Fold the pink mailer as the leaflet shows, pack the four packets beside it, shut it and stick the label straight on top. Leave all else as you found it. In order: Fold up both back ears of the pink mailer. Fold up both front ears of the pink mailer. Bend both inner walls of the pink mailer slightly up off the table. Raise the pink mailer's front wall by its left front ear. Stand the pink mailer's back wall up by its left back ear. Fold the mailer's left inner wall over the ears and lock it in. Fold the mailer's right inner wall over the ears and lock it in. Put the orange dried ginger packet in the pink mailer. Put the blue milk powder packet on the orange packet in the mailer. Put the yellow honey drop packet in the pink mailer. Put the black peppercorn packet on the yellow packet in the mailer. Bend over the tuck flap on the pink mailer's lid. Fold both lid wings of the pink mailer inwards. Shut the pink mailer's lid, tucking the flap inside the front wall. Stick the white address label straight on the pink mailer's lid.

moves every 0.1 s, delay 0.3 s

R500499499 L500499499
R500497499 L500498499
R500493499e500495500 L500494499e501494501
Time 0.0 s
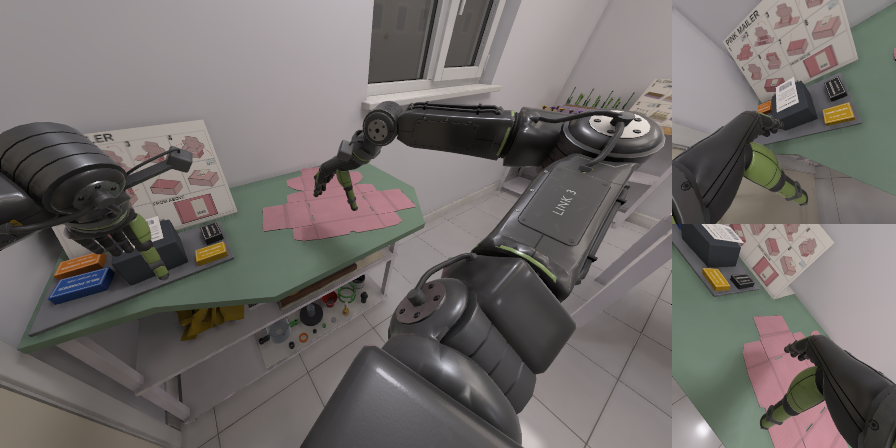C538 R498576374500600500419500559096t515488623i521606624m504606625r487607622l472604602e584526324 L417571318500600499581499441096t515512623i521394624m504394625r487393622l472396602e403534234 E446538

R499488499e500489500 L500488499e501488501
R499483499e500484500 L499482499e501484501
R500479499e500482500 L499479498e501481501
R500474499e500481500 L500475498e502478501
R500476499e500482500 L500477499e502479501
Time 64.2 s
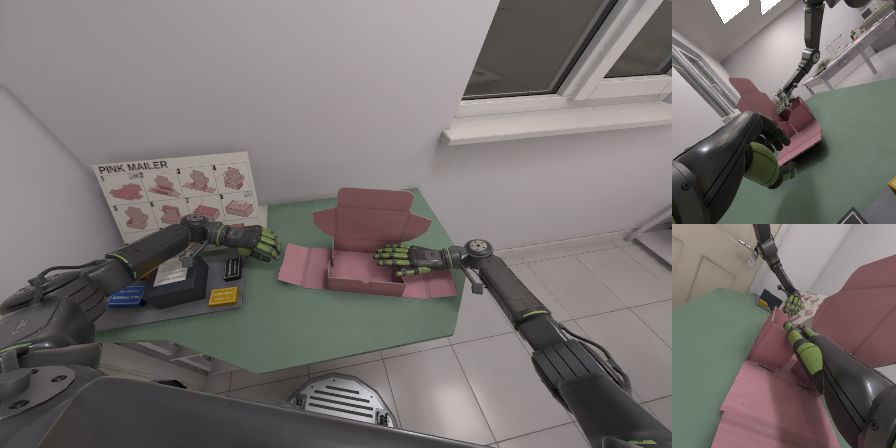C548 R548654334448586497415449514029t555604574i527643597m504653602r483644598l460622586e597608265 L452644342559581495420559509027t515474624i521433625m504432625r487432621l473430610e391590285 E509549

Rt500499502 L520505498
L516503498
Rl500495506 L508501499
Rt501499502
Rl500494506
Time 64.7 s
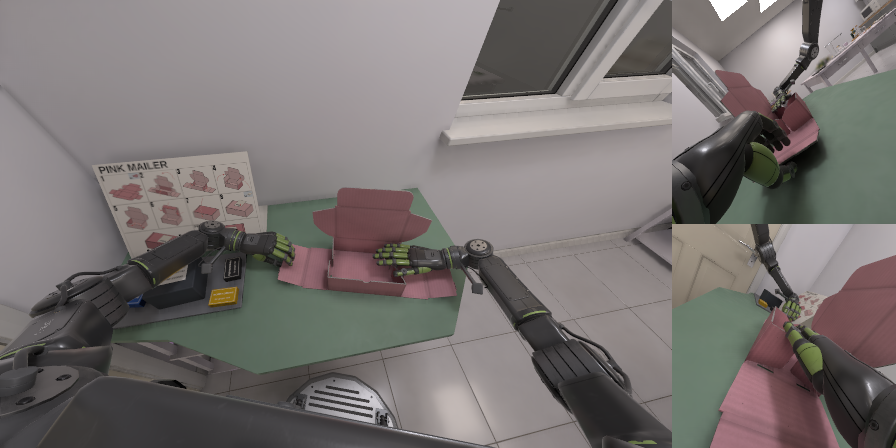C548 R548654334448586497415449514029t556604575i527643597m504653602r483644598l460624583e597608265 L462650341559581495420559509027t515474624i521433625m504432625r487432621l473430610e395595286 E509549

Rt499499502
Rt496500502 Lt500496500i500504500m500505500r500504500l500505500
Rt498499502l499496505
Rl499495505 Li500505500r500504500l500506499
Rt500499502l499496505 Lt500497500i500505500m500505500r500504500l500506499
Rt499500502 Li500505500m500505500r500504500l500506500
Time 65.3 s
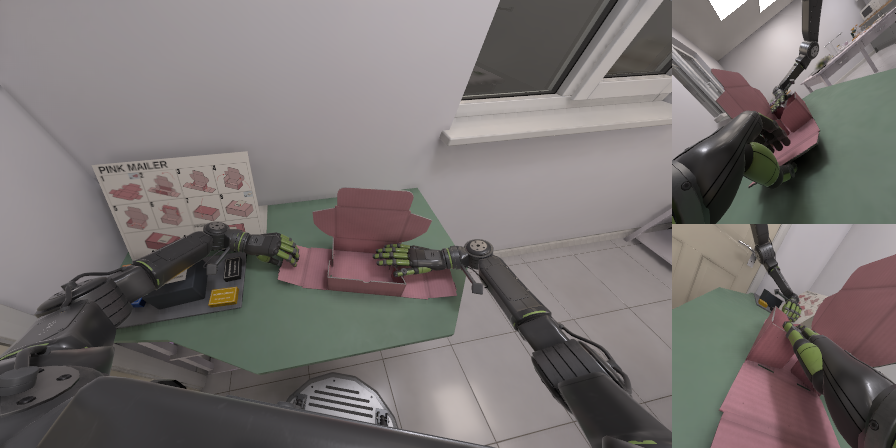C548 R548654334448585497415449514029t555604574i527643597m504653602r483644598l461622586e597608265 L463650341559581495420559509023t515472624i521434625m504435625r487434621l473433610e395595286 E509549

Lt500497500i500505500m500505500r500504500
Rt500499501l500496505 Lt500497500i500505500m500505500r500504500l500504500
Rt501499501l500496505 Lt500497500i500505500m500505500r500504500l500505500
Rl500495506 Lt500497500i500505500m500505500r500504500l500505500
Rl500494507 Lt500496500i500505500m500505500r500505500l500504500
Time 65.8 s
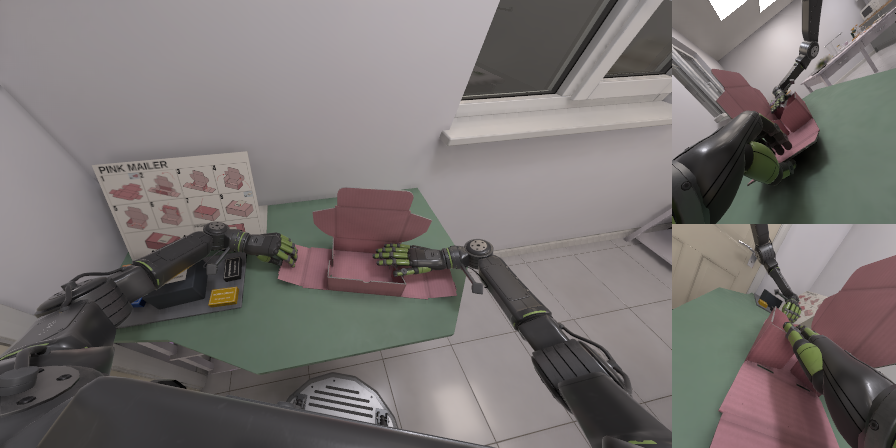C548 R548654334448585497415449514029t555604575i527643597m504653602r483644598l460623585e597608265 L463650341559581495420559509012t515469624i521442625m504442625r487440621l473441609e395595286 E509549

Rl501493507 Lt500497499i500502499m500501499r500508500l500504500
Rl501493507 Lt501490497i500505497m501502498
Lt502483494i499508496m501504497
Rt500499501 Lt502483494i499509496r501503499
Rl499496504 L500499500i499510496m500506497r501504498l500501500
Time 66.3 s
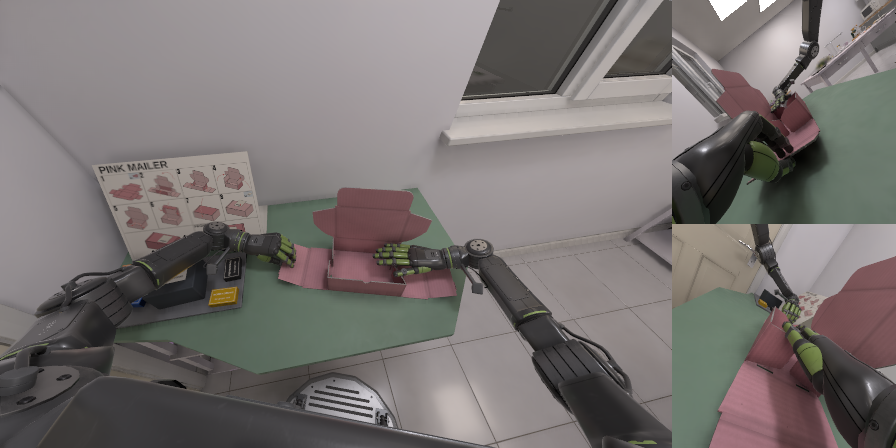C548 R548654334448586497415449514029t556604574i527643597m504653602r483644598l460622586e597608265 L463650341559581495420559509005t515466624i521446626m504446626r487448622l472447609e395595286 E509549

Rt500499501 L501498500
Rt500499502 L502496500
Rt499499502 L504494500
L506492499m501505498
Rt500499502 L508490499
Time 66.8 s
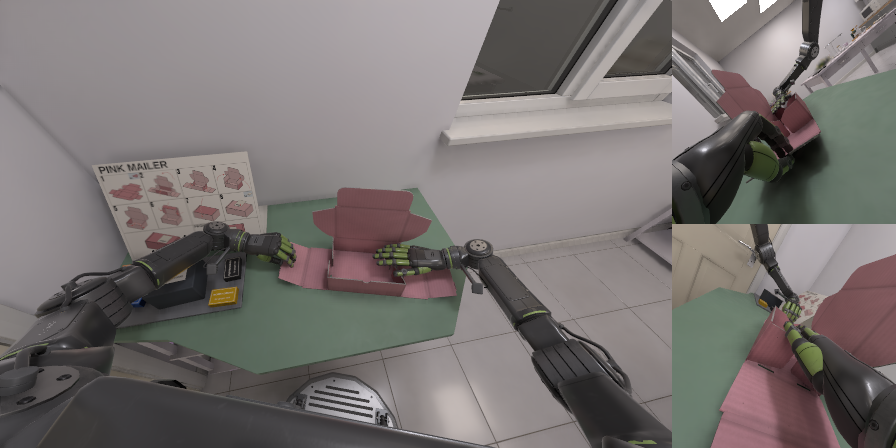C548 R548654334448586497415449514029t555604574i527643597m504653602r483644598l461621587e597608265 L463649341559581495420559509001t515463623i521447625m504447625r487449622l472449609e395595286 E509549

L512490499500500505500
Rl499497504 L517490498501500512500t501485495l500501500
L520490497502500517500r501504498
Rt500499502l500497504 L523490497502500518500
Rl500497503 L525491497501500518500l501502499
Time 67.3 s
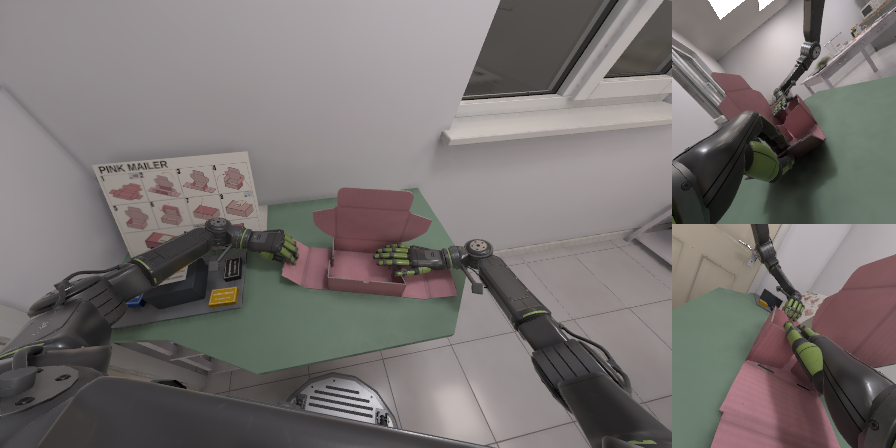C548 R548654334448586497415449514029t555604574i527643597m504653602r483644598l460621587e597608265 L467645341554584495417554509000t516462623i521449624m505449624r487450621l472449609e393591287 E509549

L525492497501500518500i500507498l502503499e506482520
Rt501499502 L524489497502499517500t502484494i500506498m500502499
Rl500497504 L521482497502499514500
Rt501498502 L521476497502499511500l503505498
L525475497501499509500i499505498
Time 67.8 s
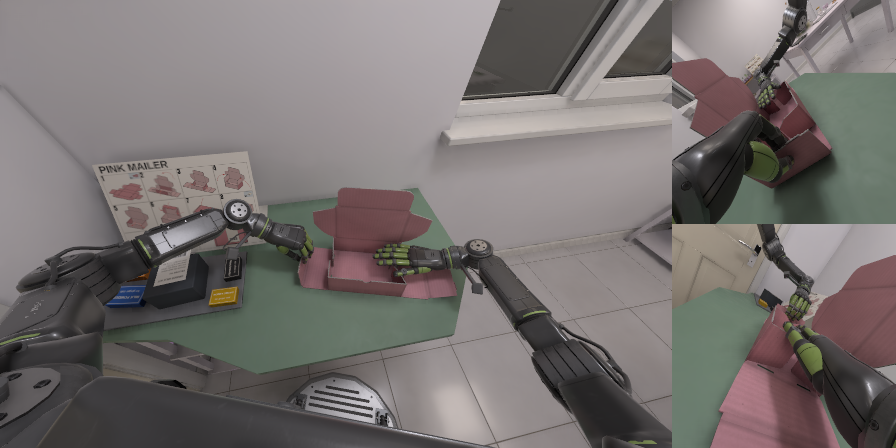C548 R548654334448586497415449514029t556604574i527643597m504653602r483644598l460623585e597608264 L477640340523597498403523511000t515463623i521450624m505449624r487450621l471447610e394581295 E509549

Rt499499502 L531476497501499508500
L536480496502499508500m499501500
Rt499499503l500495506 L539486496502499508500
Rt499499503 L540493495501499507500i499504498l503507497e532492522
L531498496501499505500
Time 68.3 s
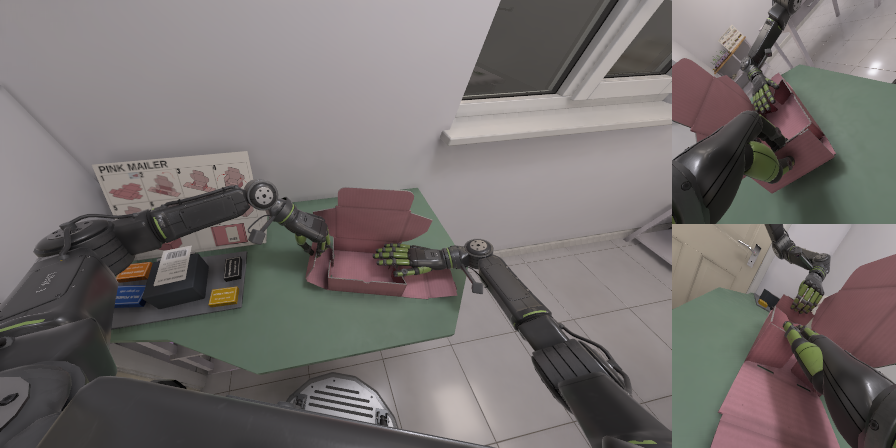C548 R548654334448586497415449514029t556604574i527643597m504653602r483644598l460624584e597608265 L489628339502600500401502511000t515464623i521450624m505450624r487450621l472446611e403574306 E509549

Rt500499502 L515502498m501500500
Rt501498502
hold
hold
Rt500499501l499495505 Lm500501499
